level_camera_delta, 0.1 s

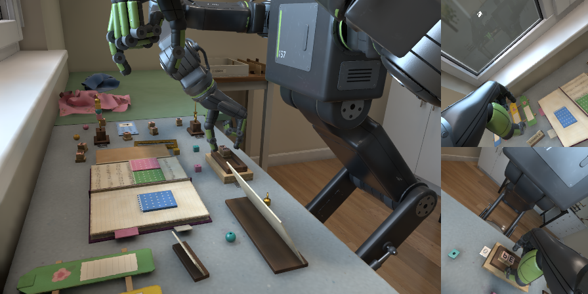R 20 277 728, 2 100 -1, 94 -1 34, 24, tips 15 19 124, 15 73 126, 7 44 67, -10 41 60, -22 40 54. L -92 62 453, 0 100 0, 94 0 34, 29, tips 15 -15 124, 16 -76 125, 6 -43 74, -10 -40 66, -22 -39 60. Base. Camera 330, 1 36 93, 100 -2 0

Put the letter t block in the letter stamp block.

R484486511500505500499t500502500i500501500m499500506r500499503l500499503 L500500501500500500495t500498500i500504500m500500500r500500501l500500500 B500500500
